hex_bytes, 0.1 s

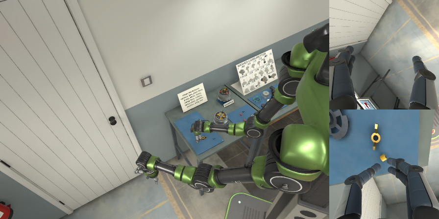R 55 1297 931, 0 100 0, 29 0 -96, 14, tips 0 -16 145, 12 15 147, -12 15 147. L -296 1166 577, -43 88 20, 79 48 -38, 126, tips 0 75 145, 12 -74 147, -12 -74 147. Base. Camera 2184, -11 71 70, 99 15 0

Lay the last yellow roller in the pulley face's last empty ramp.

7FB7FC8267FF8017E4E108007E87FE8008117FF800814800800800800800800800000800800800800800800800800800800800800
